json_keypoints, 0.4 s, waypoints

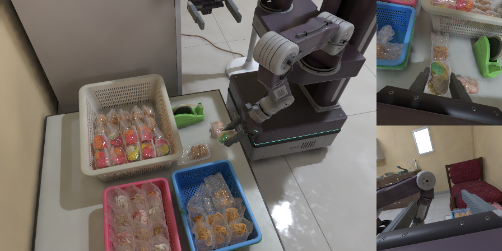R 398 107 508, -11 99 -7, 99 11 1, 110. L 377 249 95, 62 -7 -78, -11 -99 0, 47. Camera 676 904 1025, -14 -62 -77, -98 22 0
{"right": {"points": [411.2, -12.4, 516.5, 333.5, 99.4, 507.5, 462.7, 113.8, 508.6]}, "left": {"points": [302.1, 257.3, 189.1, 372.9, 215.5, 95.4, 380.3, 282.5, 95.3]}}

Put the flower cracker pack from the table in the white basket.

{"right": {"points": [411.2, -12.2, 516.6, 333.4, 99.6, 507.5, 462.6, 113.9, 508.7]}, "left": {"points": [313.9, 254.5, 197.5, 383.7, 209.4, 104.7, 394.0, 275.5, 104.5]}}
